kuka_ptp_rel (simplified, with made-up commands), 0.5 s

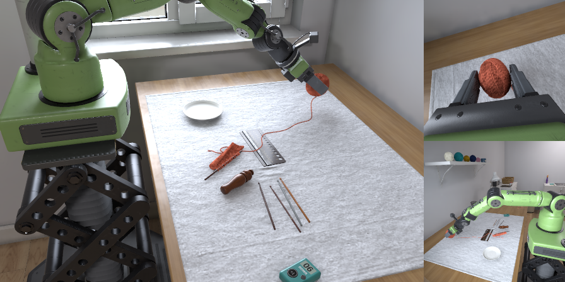R joints -25 78 -24 62 1 -2 -146, 695 107 81, 75 -7 -66, -10 -100 -1, 58. Torso joints 222. Camera 133 -842 584, 20 81 -56, 97 -24 0

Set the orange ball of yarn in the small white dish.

PTP_REL {A1 -10.12, A2 -13.30, A3 2.85, A4 32.07, A5 7.10, A6 -9.49, A7 8.28}
GRIP(56.0)
